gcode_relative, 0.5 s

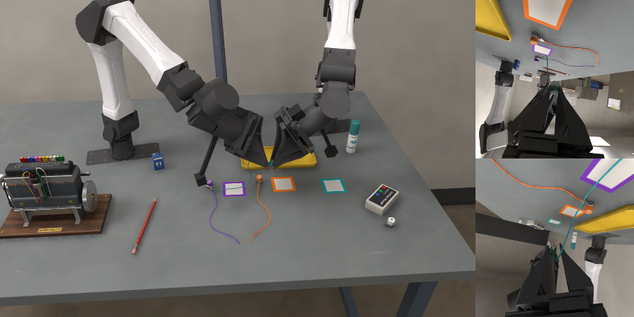R 318 27 105, 2 84 -54, -91 -21 -36, 18. L 323 63 105, -1 -83 -55, 100 1 -2, 14. Camera 1023 -174 656, -79 16 -59, 21 98 -1

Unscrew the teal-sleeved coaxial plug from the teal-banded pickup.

T1 G91 G1 X-0.9 Y-1.6 Z0.5 A-21.3 B49.6 C-47.2 S18.2
T2 G91 G1 X0.0 Y0.0 Z0.0 A0.0 B0.0 C0.0 S4.2
